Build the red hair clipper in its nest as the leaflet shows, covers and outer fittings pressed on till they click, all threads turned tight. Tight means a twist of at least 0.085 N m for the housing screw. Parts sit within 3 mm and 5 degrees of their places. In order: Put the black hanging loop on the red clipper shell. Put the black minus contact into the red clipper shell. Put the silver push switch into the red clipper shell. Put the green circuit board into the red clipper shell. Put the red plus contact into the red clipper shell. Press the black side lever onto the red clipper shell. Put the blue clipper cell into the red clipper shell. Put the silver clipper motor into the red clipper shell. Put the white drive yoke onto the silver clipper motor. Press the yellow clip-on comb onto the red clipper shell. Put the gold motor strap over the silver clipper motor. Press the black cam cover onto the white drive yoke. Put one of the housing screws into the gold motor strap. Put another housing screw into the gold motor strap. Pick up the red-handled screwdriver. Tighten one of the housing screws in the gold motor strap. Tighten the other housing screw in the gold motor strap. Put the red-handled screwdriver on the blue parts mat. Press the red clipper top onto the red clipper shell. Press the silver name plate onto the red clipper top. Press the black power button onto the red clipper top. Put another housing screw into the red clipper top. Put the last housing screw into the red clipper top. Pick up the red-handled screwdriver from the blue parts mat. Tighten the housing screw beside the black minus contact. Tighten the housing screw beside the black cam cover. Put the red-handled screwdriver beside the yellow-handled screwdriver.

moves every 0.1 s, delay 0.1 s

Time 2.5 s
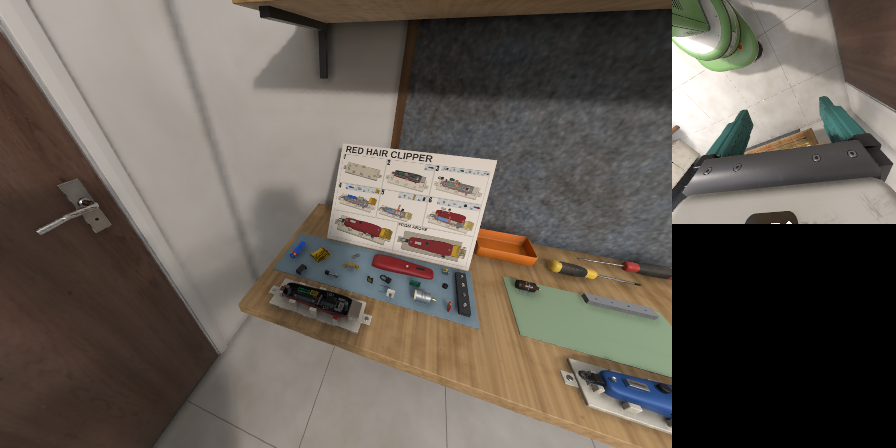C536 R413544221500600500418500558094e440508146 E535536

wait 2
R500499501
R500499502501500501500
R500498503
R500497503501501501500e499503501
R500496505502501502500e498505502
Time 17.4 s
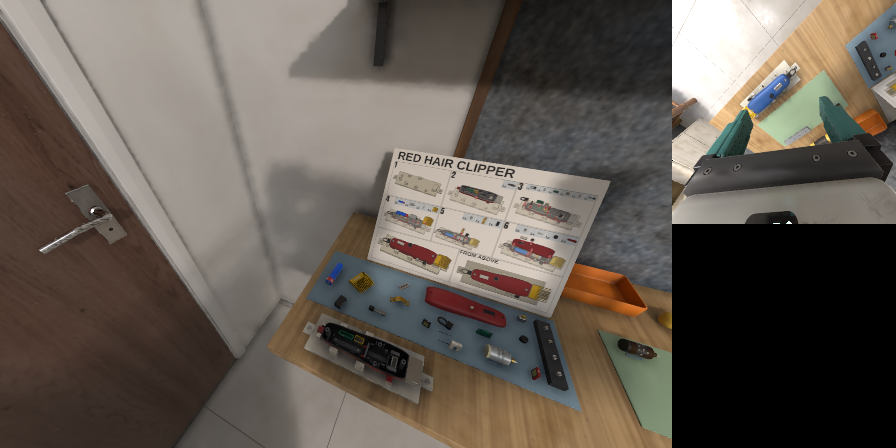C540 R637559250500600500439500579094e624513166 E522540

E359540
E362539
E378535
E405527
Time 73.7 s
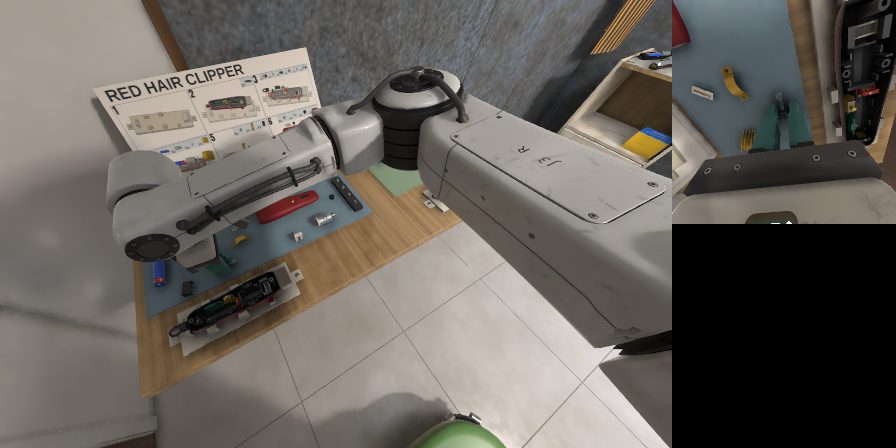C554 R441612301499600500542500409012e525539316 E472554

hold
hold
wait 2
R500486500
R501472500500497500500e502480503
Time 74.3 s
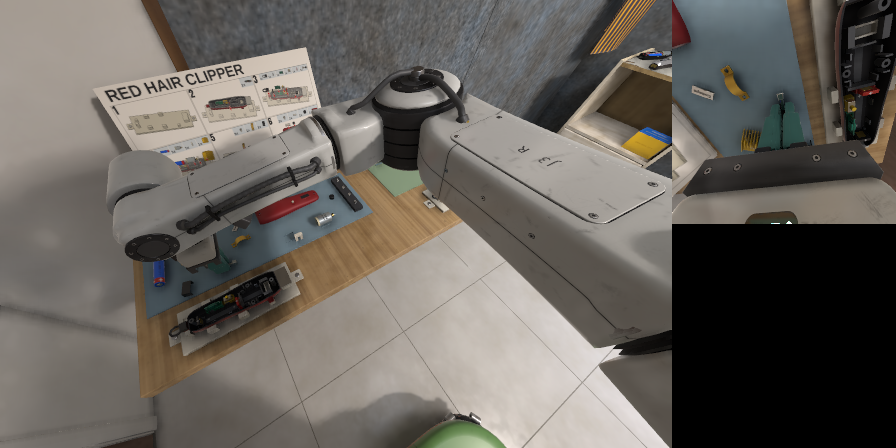C554 R441612301499600500542500409007e525539316 E472554

R506468497500482500500
R511472493500466499500
R515481490500454499500
R516492488500448500500e512492504
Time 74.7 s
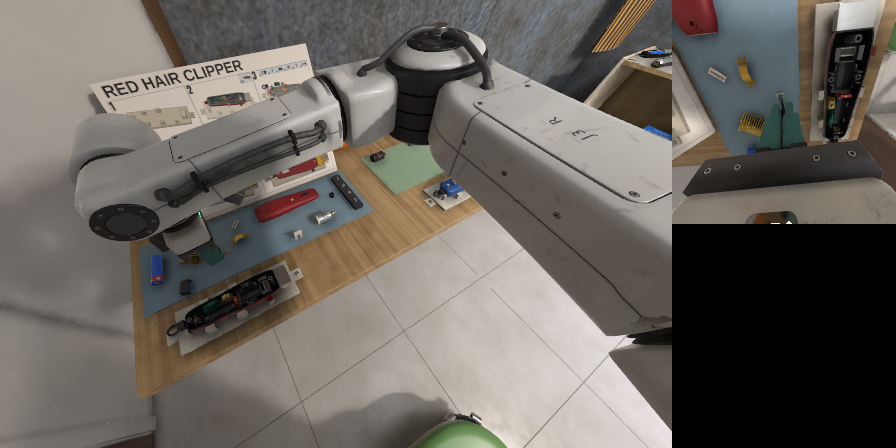C554 R443598300499600500563501423007e527530318 E472554

R517499489500446500500e513494504
R517500489500445500500e513496504
R517500489500445500500e512499503
R517499488500445500500e512498503
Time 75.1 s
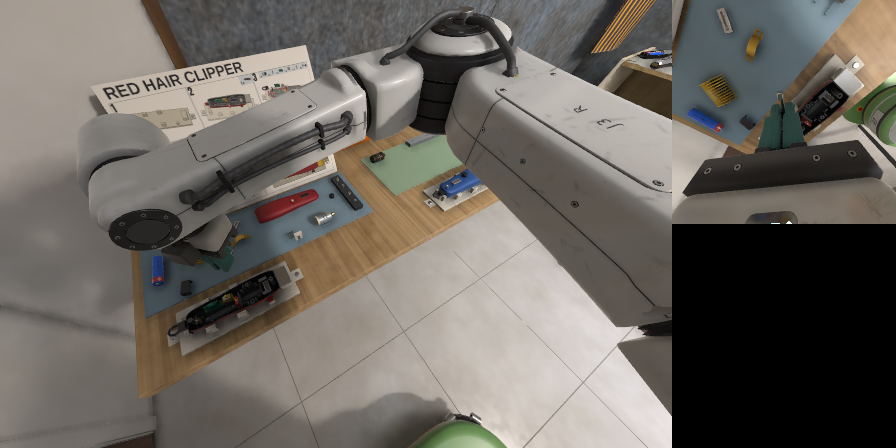C554 R450597295499600500600501490007e532528320 E472554

R518500488500445499500e512495503
R517500489500445500500e510495502
R517500489500445500500e510496502
R517499489500445500500e511496502
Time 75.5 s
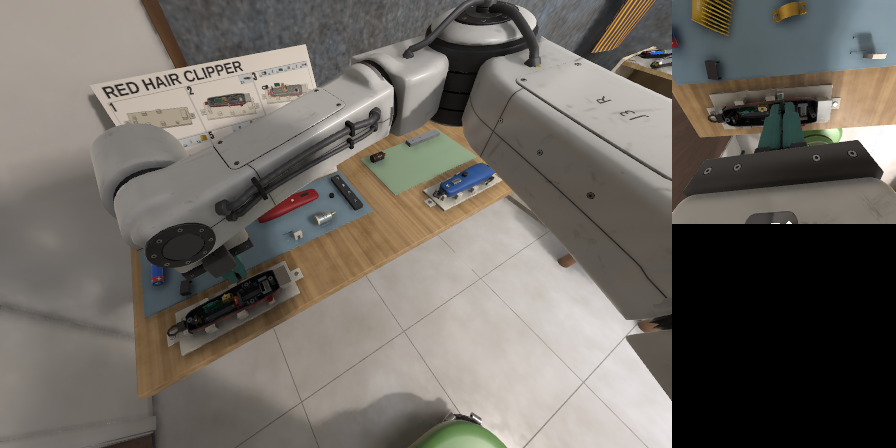C554 R457597290500600500575500566007e537526321 E472554

R517500488500445500500e511497502
R518501488500445500500e512498502
R517500489500445500500e511496502
R516506489500449499500e509499502
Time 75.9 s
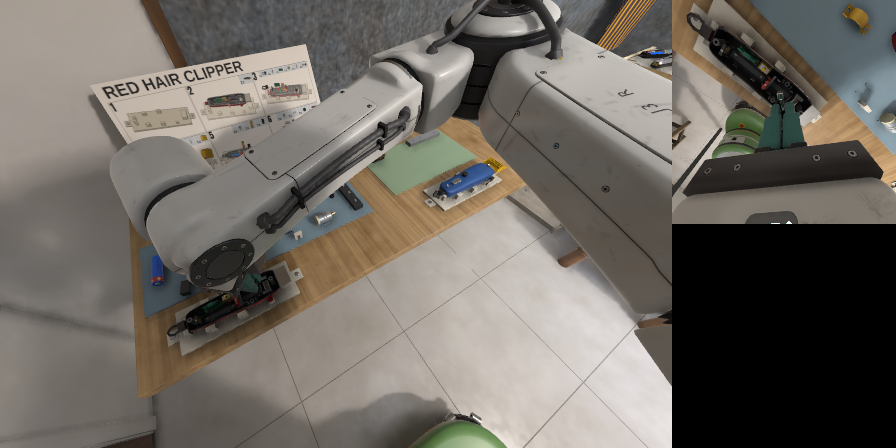C554 R465597286499600500504500600007e542525322 E472554

R511514492500464500500e505505501
R506520496500481500500
R502514499500493500500
hold
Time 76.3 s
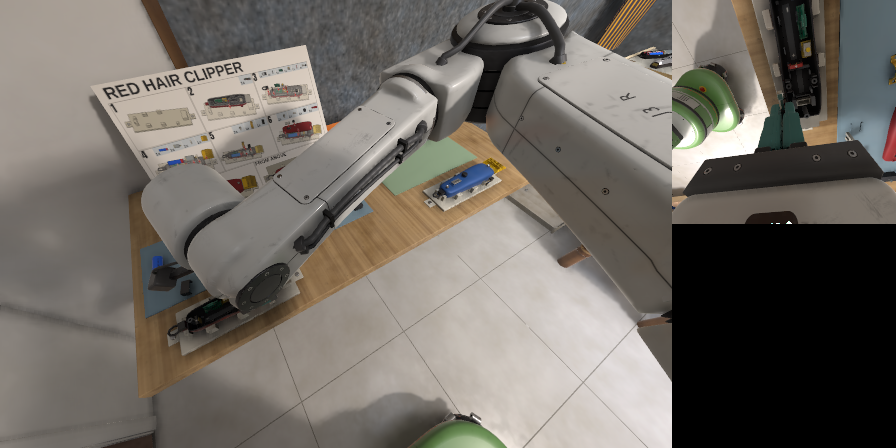C554 R469602282500600500452500588007e544527322 E472554

hold
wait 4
R500501500
R500503500500501500500
R500504499
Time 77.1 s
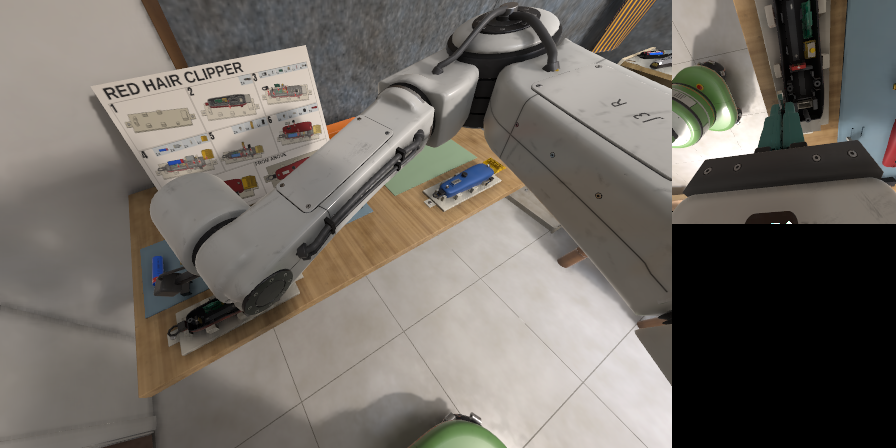C554 R469604282500600500451500587007e544528322 E472554

R500503499
R501503500
hold
R500501500
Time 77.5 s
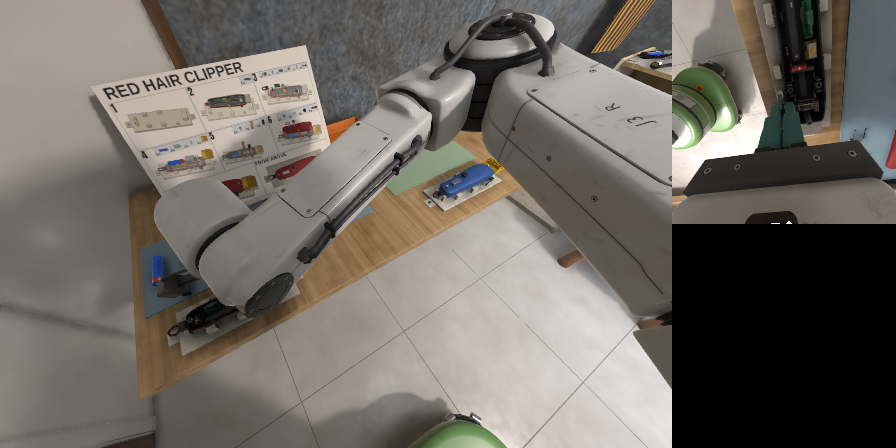C554 R470605282500600500451500587007e544529322 E472554

R500502500
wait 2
R500504500
R500507500
R500510500
R500513500
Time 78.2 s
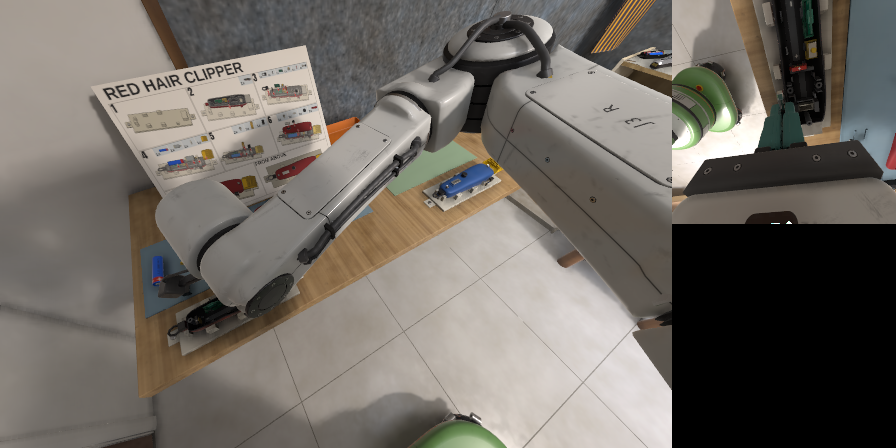C554 R469606282500600500451500587007e544529322 E472554

R501514500
R501513500
R501508500
R501504500
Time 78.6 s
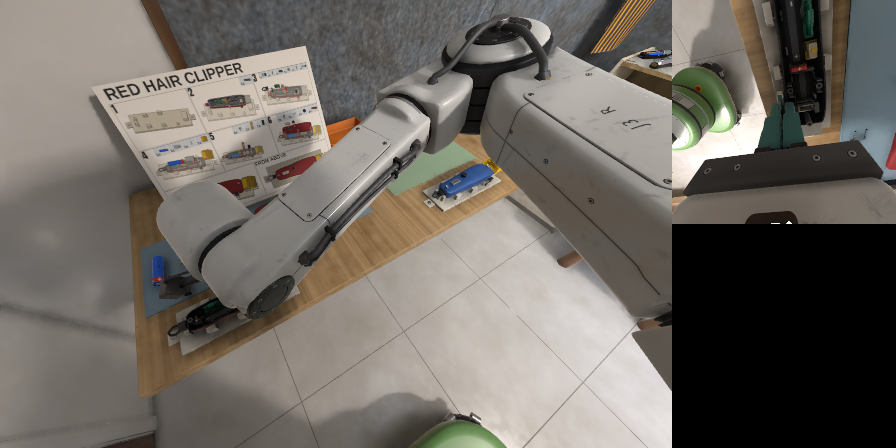C554 R469606282499600501451499587007e544530322 E472554

R501500500
R500498500
R500497500
hold
hold
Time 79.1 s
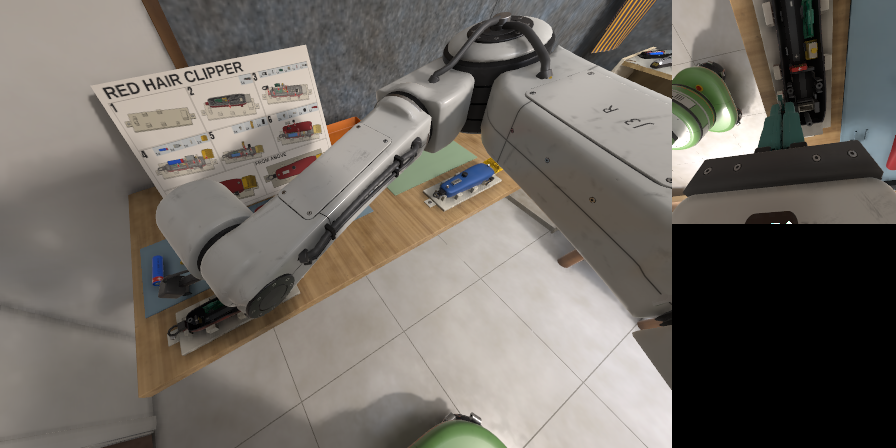C554 R470606282500600500451500587007e544529322 E472554

R500498500500500500510
R500499500500500500507
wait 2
R501500500
hold
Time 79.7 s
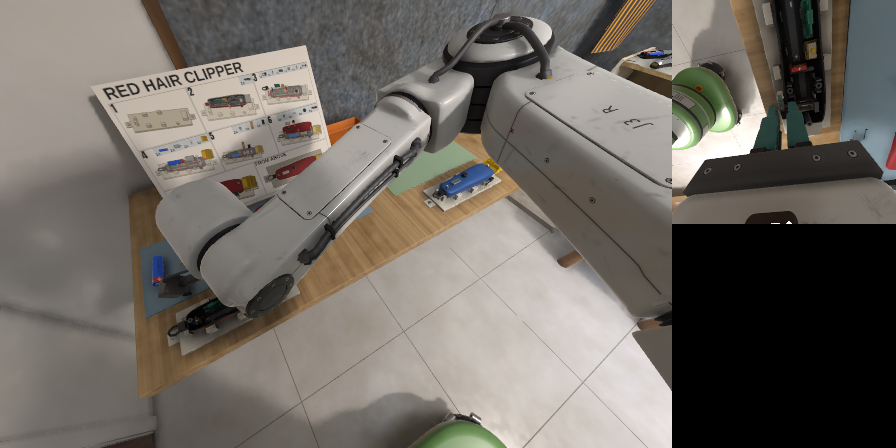C554 R469606282500600500451500587014e544529322 E472554

hold
hold
R499487500500503500500
R496477501500508500500
R489479502500524500500e493489499
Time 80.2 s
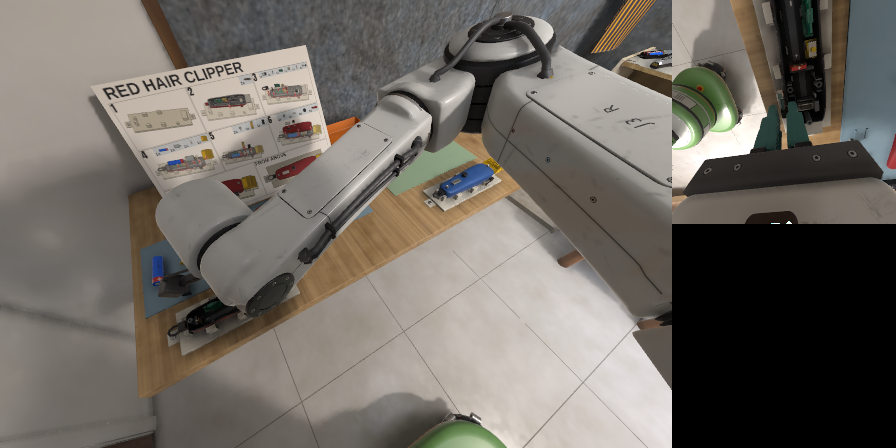C554 R469604282500600500453500588014e544528322 E472554

R482490504499542500517e487496498
R477496506500550500500e482502497
R477499506500552500500e481505496
R477500506500552500500e483505497
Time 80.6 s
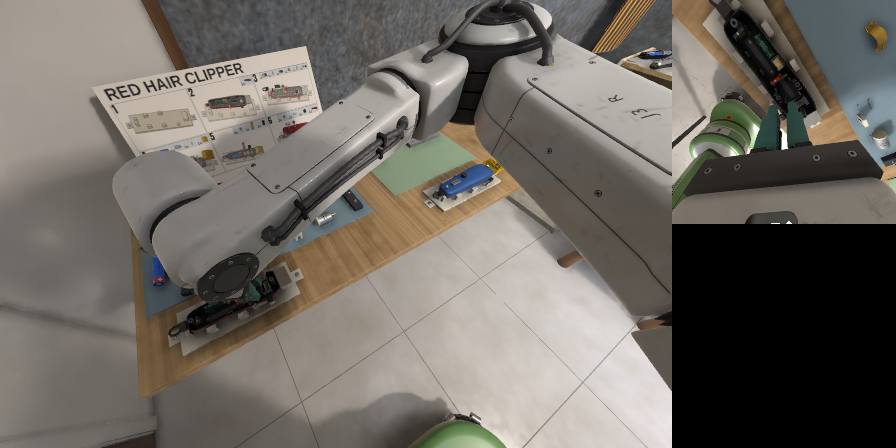C554 R461599285500600500512500599018e537527321 E472554

R477499506500552500500e482505497
R477499506500552500500e481504496
R477500506500552500500e483504495
R477500506500553500500e482502495
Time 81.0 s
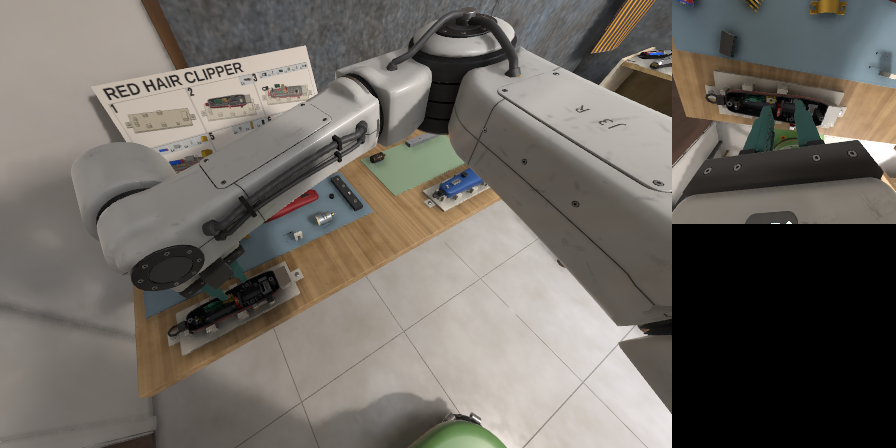C554 R453598287500600500572500570031e532528319 E472554

R477500506500553500500
R477499506500552500500
R477499506500552500500
R477500506501552500500e481502492
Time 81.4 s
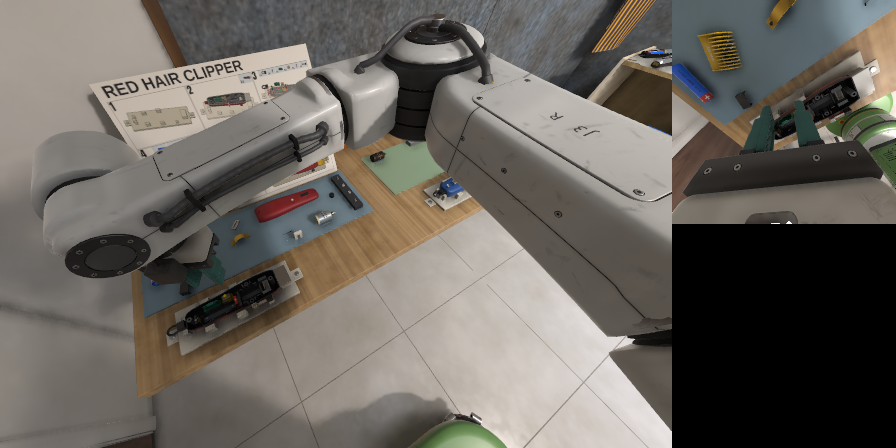C554 R443597290500600499600500500031e524529317 E472554

R477500506501552500500e482499492
R477500506500552500500e480500491
R477500506500552500500e483504491
R477498506501552500500e482503490
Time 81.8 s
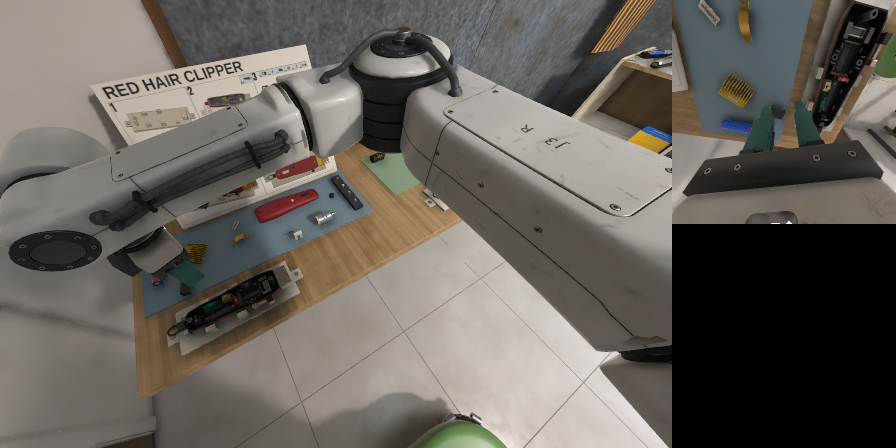C554 R433598292500600500571499430031e516530313 E472554

R477500505500552500500e481503489
R477501505500552501500e481502489
R477499506500552501500e480502488
R477499506500552500500e481501487
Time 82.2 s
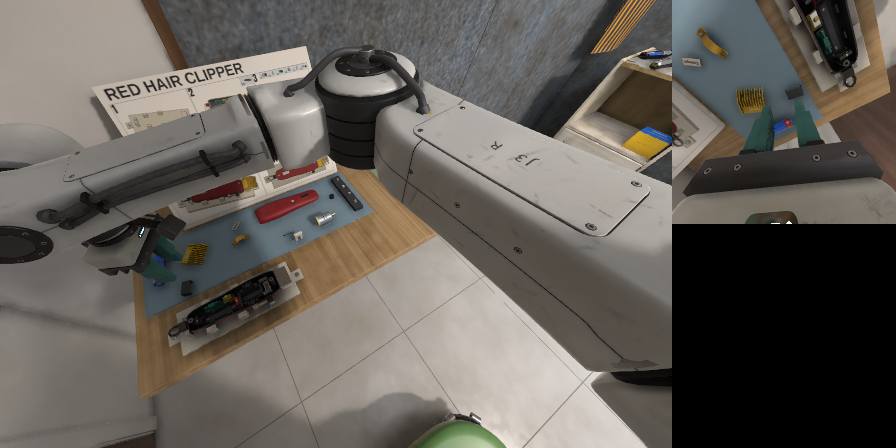C554 R423599295500600500502500400031e507532309 E472554

R477500506500553500500e478502485
R477503506501553500500e480503484
R478506506501549500500e481504483
R485514504500536500500
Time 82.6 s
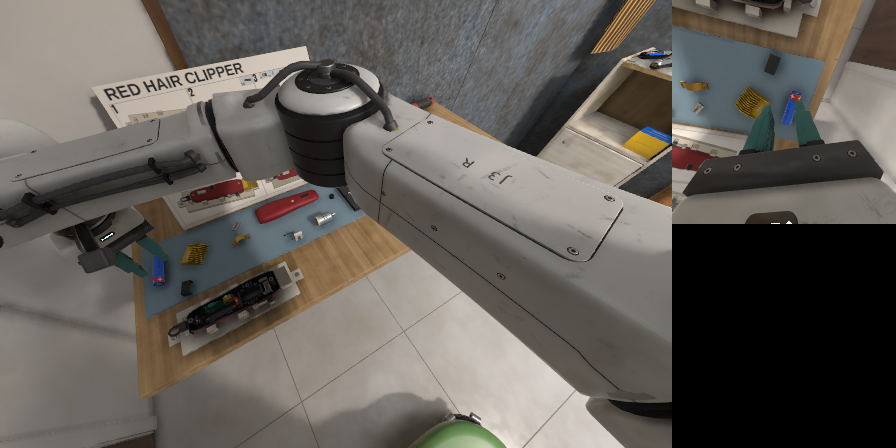C554 R413599297500600500431500427031e498533302 E472554

R492517503500521501500
R497514501500509501500
hold
hold
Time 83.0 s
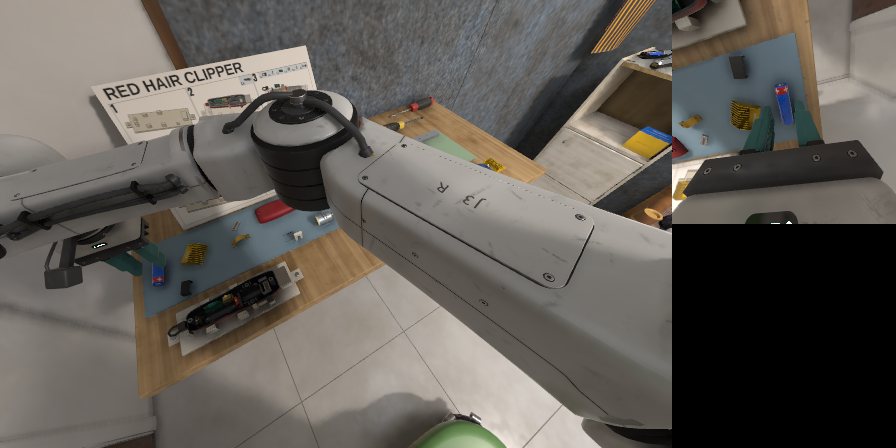C554 R408605299500600500410500457031e494537298 E472554

hold
hold
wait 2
R500504500500499499500
R500508500
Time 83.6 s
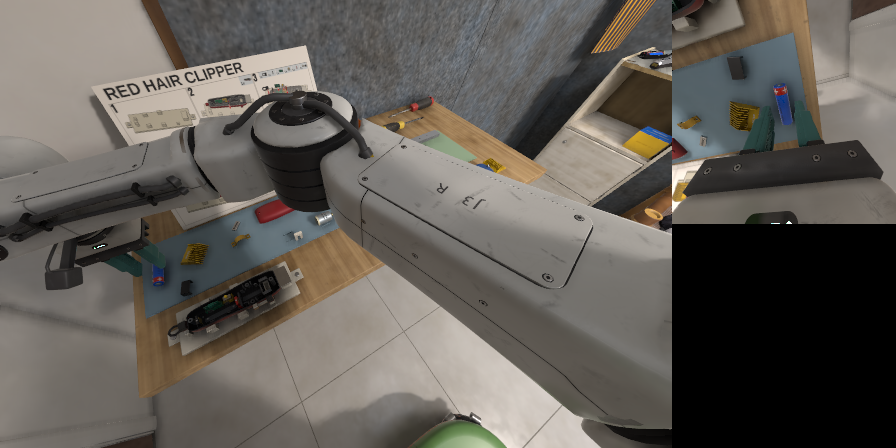C554 R408605299500600500410500457031e494537298 E472554

R501510499
R501509500
R500506500
hold
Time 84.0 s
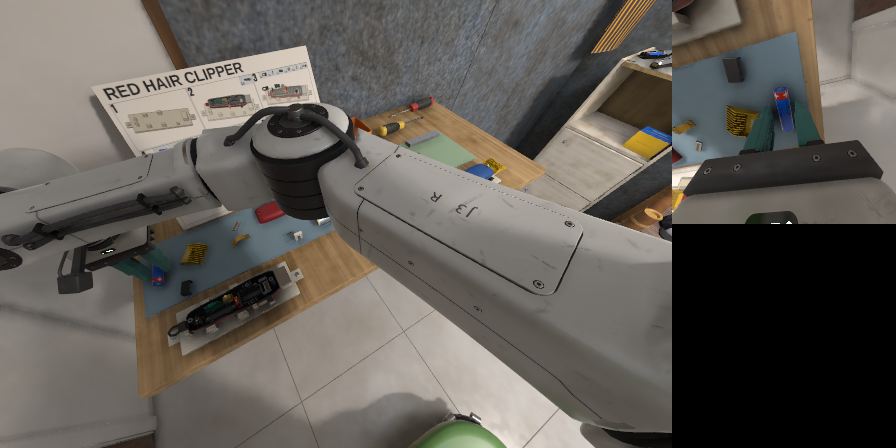C554 R409609299501600500410500456031e494539297 E472554

R500500500
R500500500501500500496
hold
R500499500500500500500
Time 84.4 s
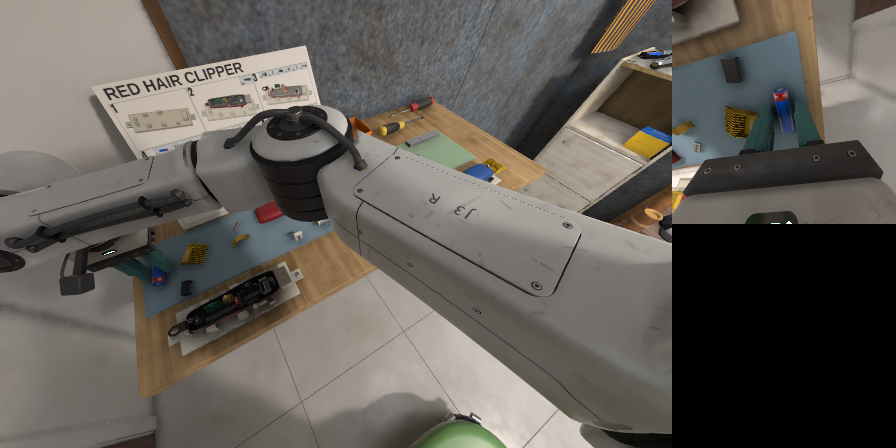C554 R408610299501600500410501456031e494540297 E472554

hold
R500500500500500500496
hold
R500500499500500500496
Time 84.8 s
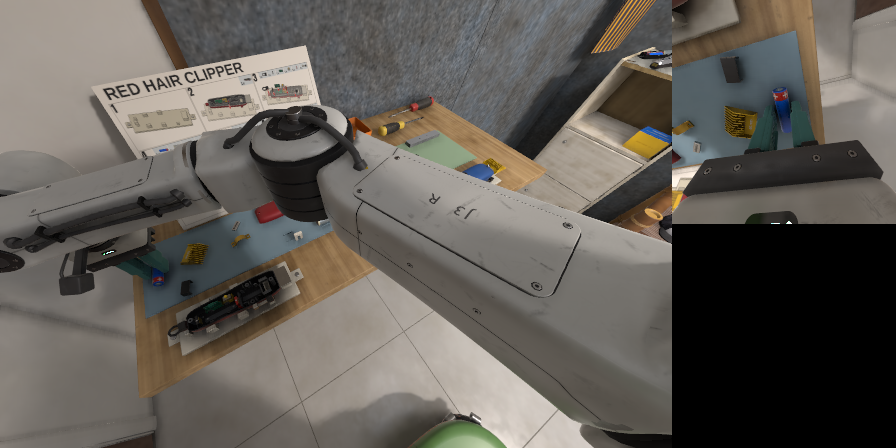C554 R408610299501600500410501456023e493540297 E472554

hold
R500499500500500500496
hold
hold
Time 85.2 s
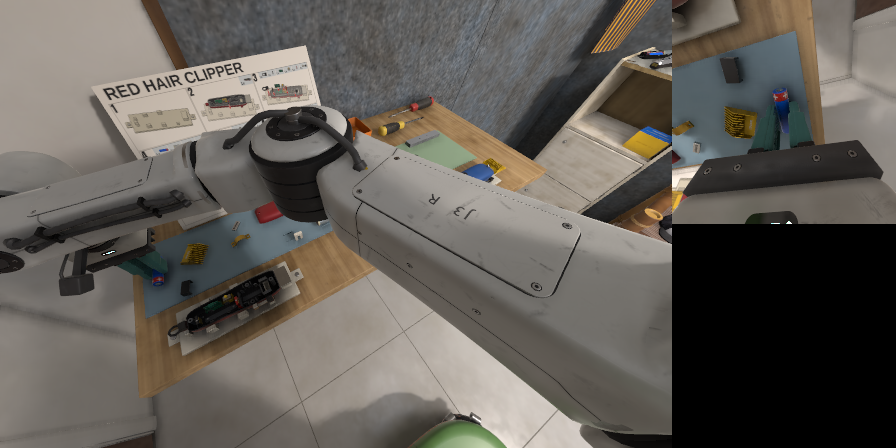C554 R408610299501600500410501456018e493540297 E472554

hold
R501487500500500500496
R502475499500499500500e503484505
R508468496500491501500e510479512
R516470491501481501500
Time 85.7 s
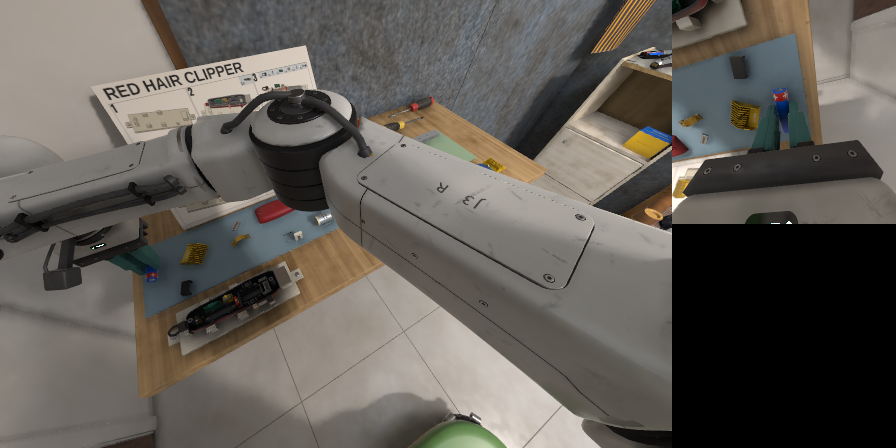C554 R410601298500600501413500451017e495534300 E472554

R527479486502468500500
R536491481503457500500e531493523
R541499479504451500500e534494523
R542500478504450499500e530492519
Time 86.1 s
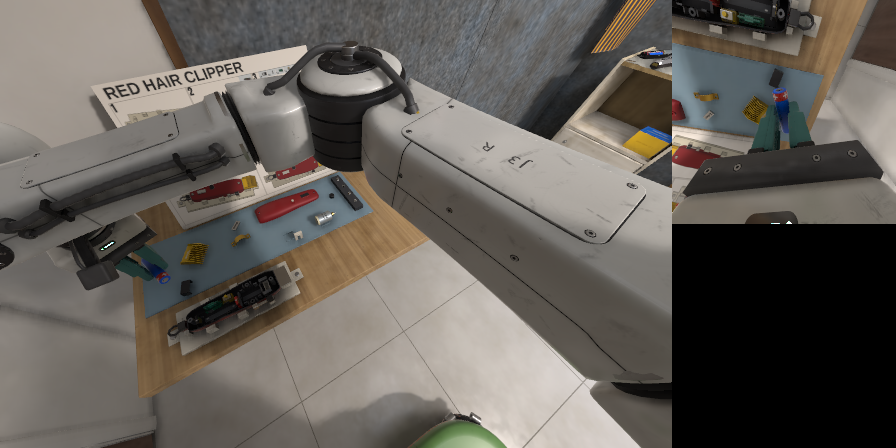C554 R421596292498600504445502416017e504531307 E472554

R541500477504451498500e527494516
R541499478504451498500e525493512
R540502478505452497500e523494511
R536504480505456497500e520494509
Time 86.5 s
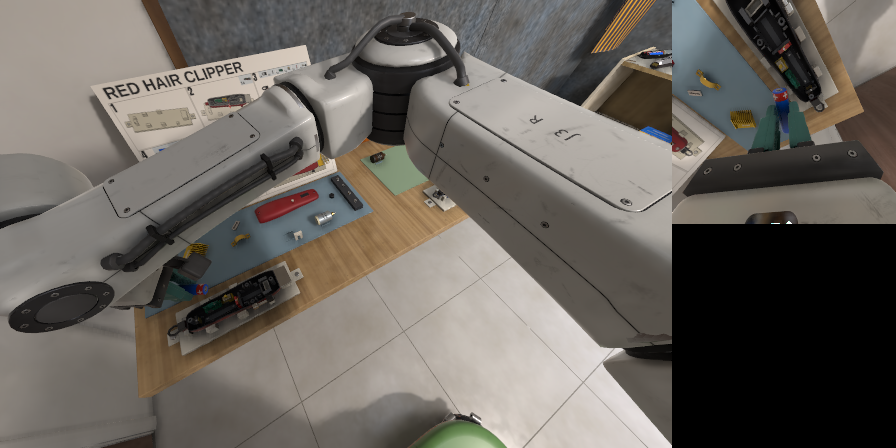C554 R439596282495600508515509402017e517528314 E472554

R524512487503471498500e512500505
R511517495501487499500
R503512498
hold
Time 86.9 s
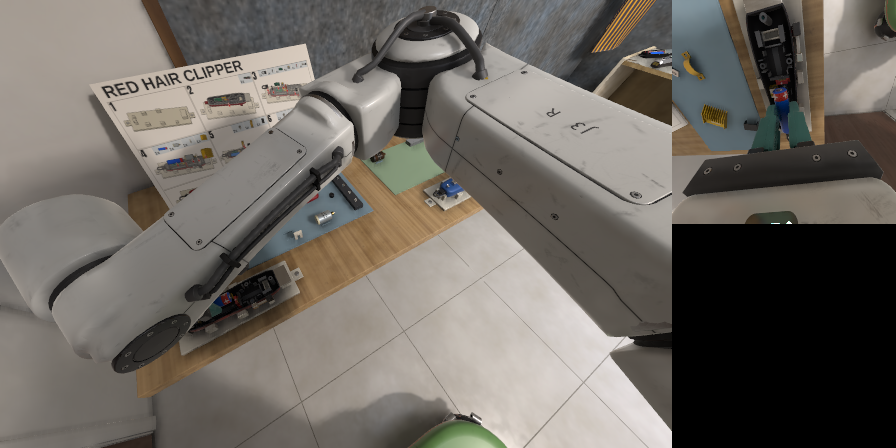C554 R447600278494599510550512414017e523527317 E472554

hold
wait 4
R500502500
R500503500
R500503500
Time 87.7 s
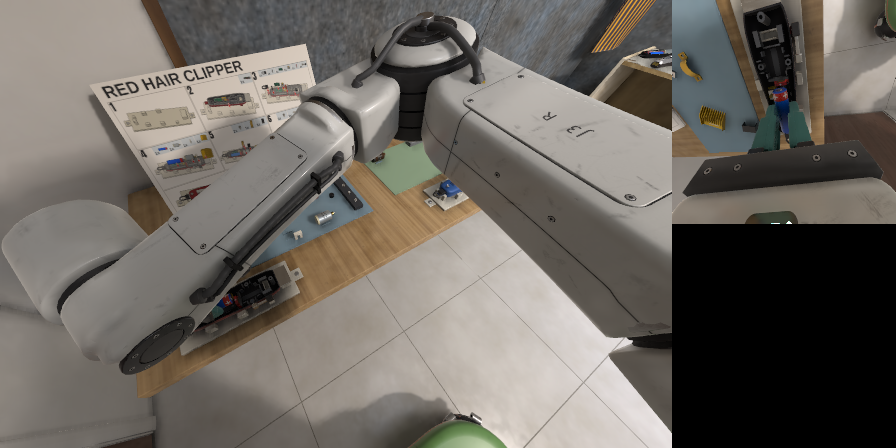C554 R447601278494599510549512414017e523528317 E472554

R500502500
R500503500
R500503500
hold
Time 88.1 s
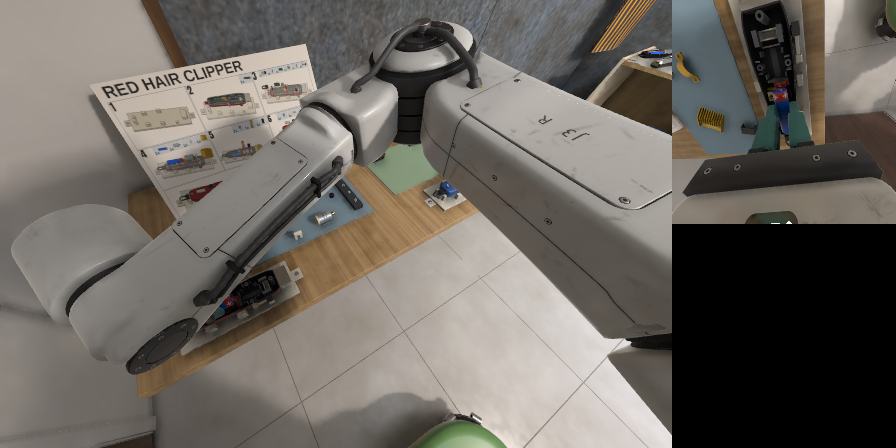C554 R447602278494599510549512414017e523529316 E472554

hold
hold
R500501499
R500503499
R500504500
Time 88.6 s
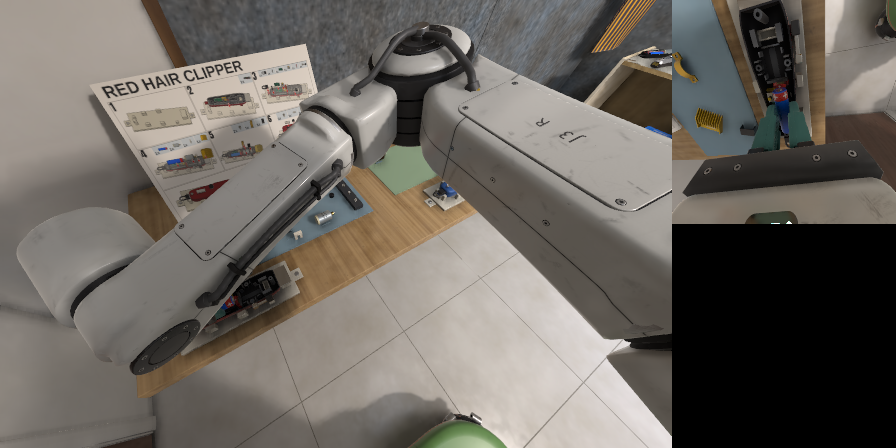C554 R447603277494599510549512414017e523530316 E472554

R500503500
hold
R500501500
hold
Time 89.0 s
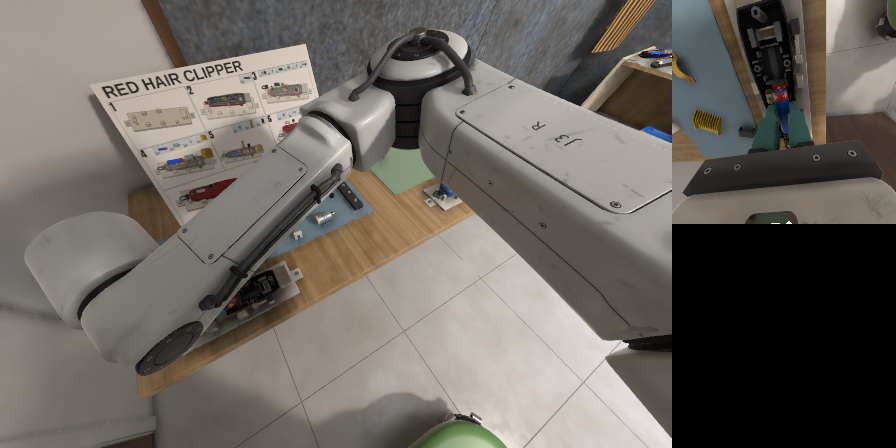C554 R447605278494599511549512414017e522531316 E472554

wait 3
R500499500500499500510
R500499500500499500506
hold
hold
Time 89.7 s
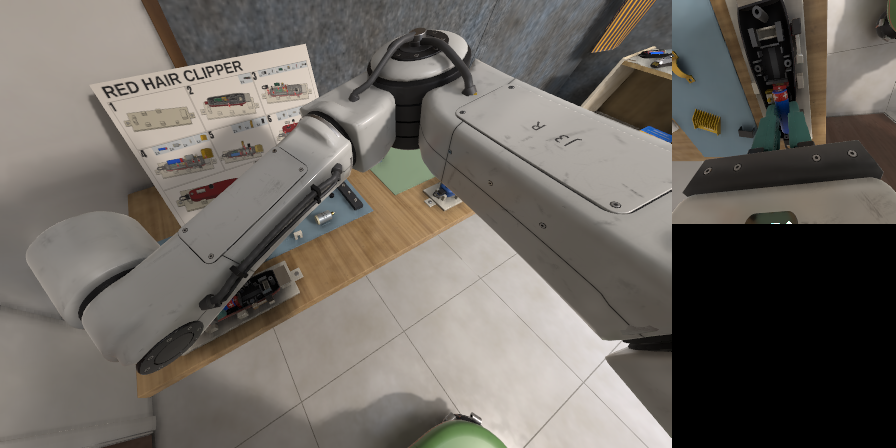C554 R447605278494599510550512414017e523531316 E472554

hold
hold
hold
hold
R502488501
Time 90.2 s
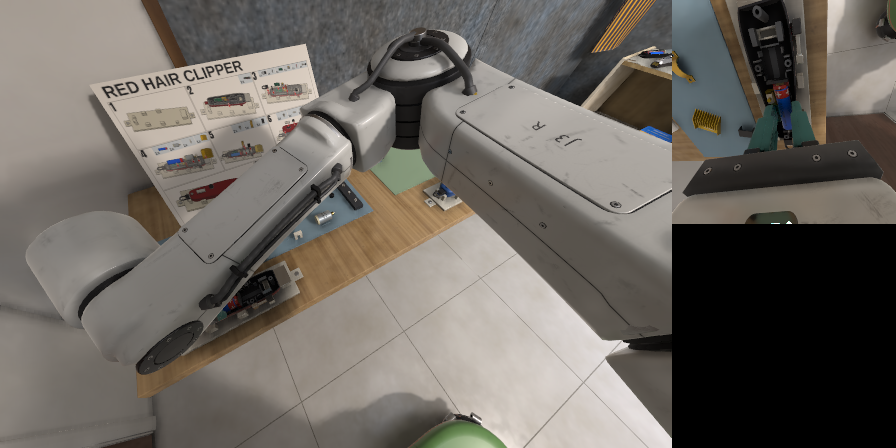C554 R447605278494599510550512414023e523531316 E472554

R505478504e506483503
R515481518e521484508
R526490533498501499514
R535497541497501498500
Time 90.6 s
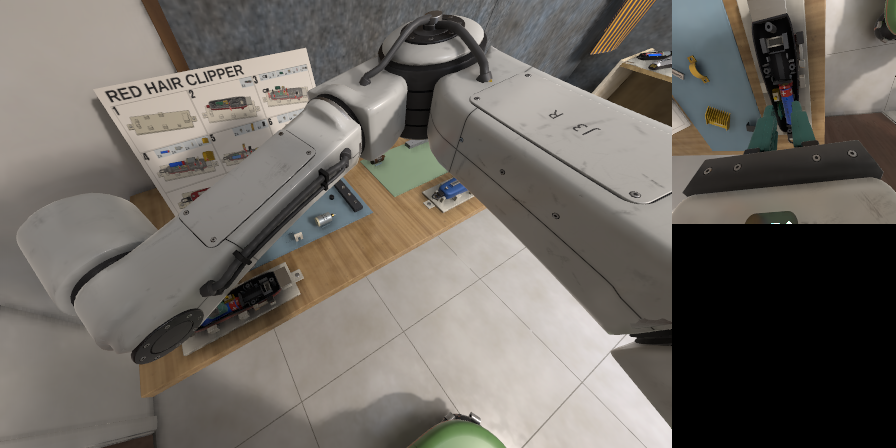C554 R450600281494599511550512414023e527528318 E472554

R536498543498500498500e550495511
R537499544498500498500e548494507
R537500544497500498500e547494504
R537500544e547495502
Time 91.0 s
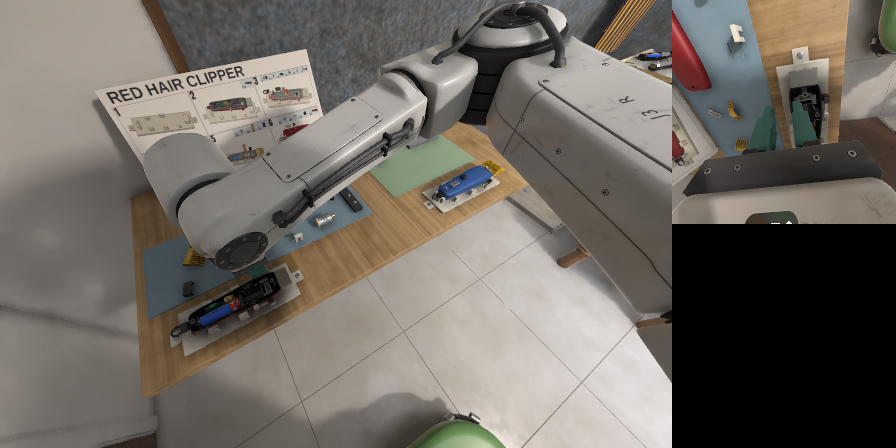C554 R465600299496600507550508413030e548527322 E472554

R537499543498501499500e542496499
R537499544498501498500e538495497
R536502543498500498500e536497496
R533501539498500499500
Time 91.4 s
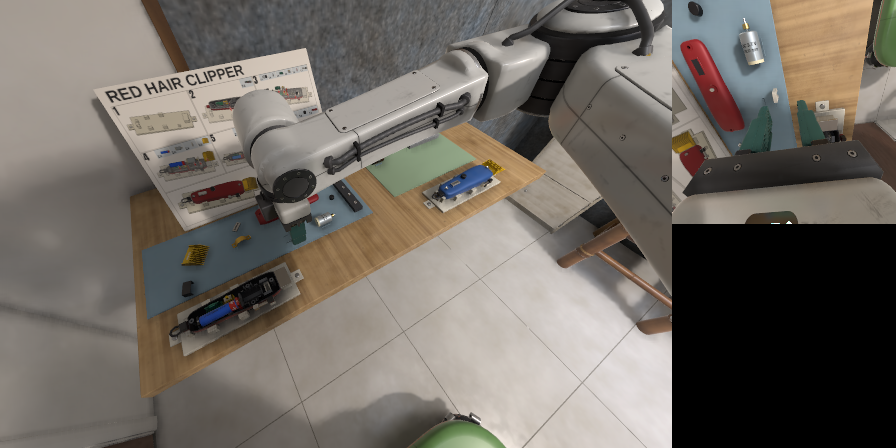C554 R481599318499600503549503413037e566523322 E472554

R528506533498500499500
R518516521
R508518510500500499500
R502512502
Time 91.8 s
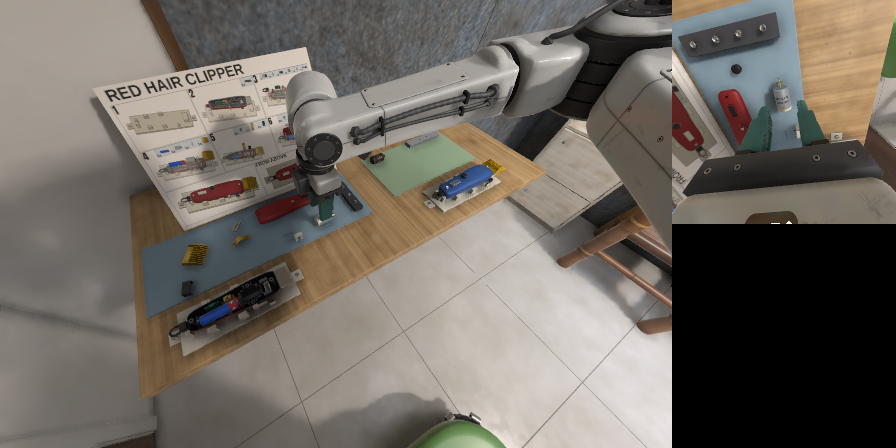C554 R493602332500600500549500413037e576526321 E472554

R500504500
hold
hold
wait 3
R500504499
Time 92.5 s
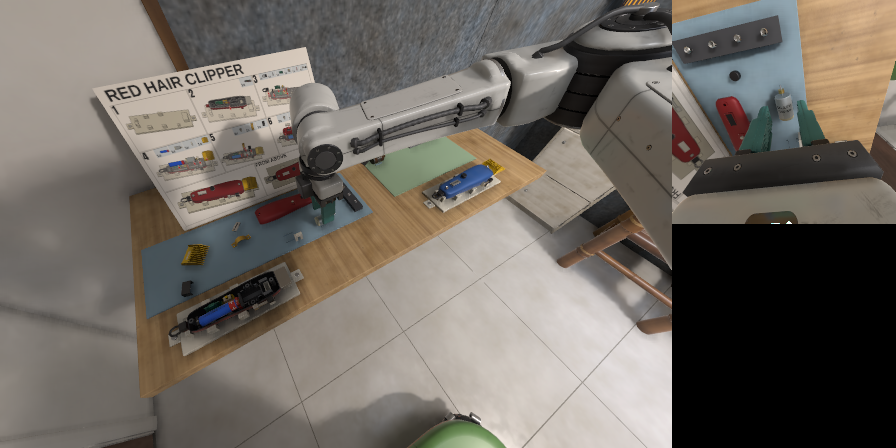C554 R493605332500600500549500413037e576528321 E472554

R499507499
R499509499
R500508499
R501505500
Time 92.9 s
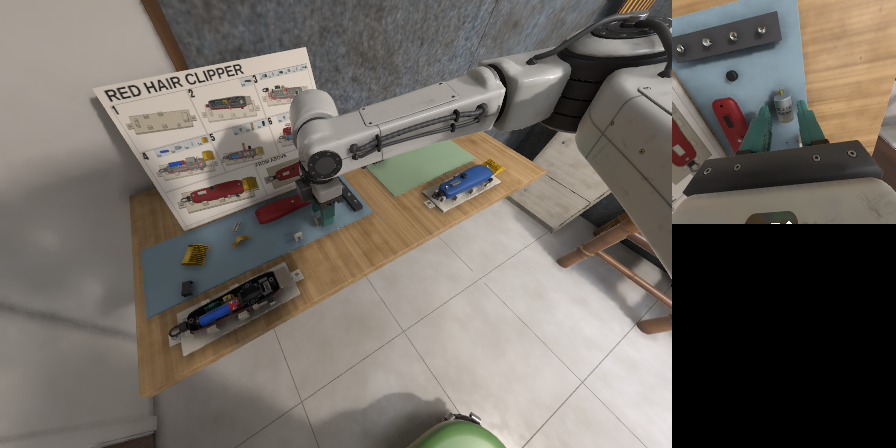C554 R493608332500600500549500413037e576529321 E472554

R500502500
hold
R500500500500500500496
hold
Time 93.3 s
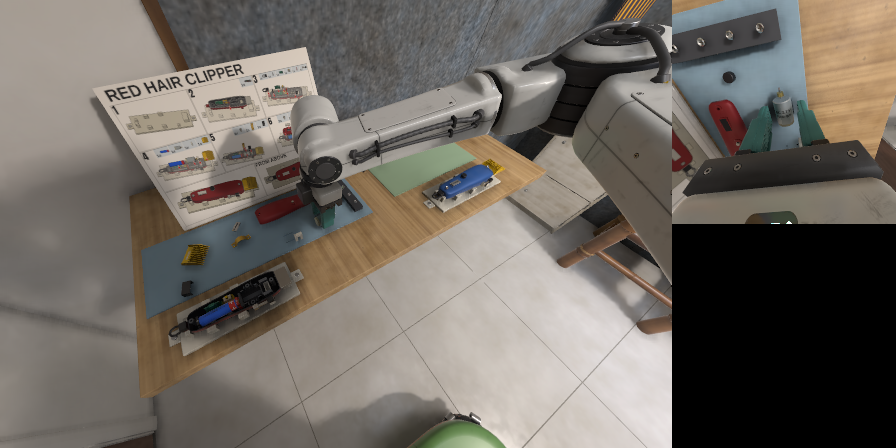C554 R493610332500600500549500413037e576530321 E472554

hold
R500500500500500500496
hold
R500499499500500500496
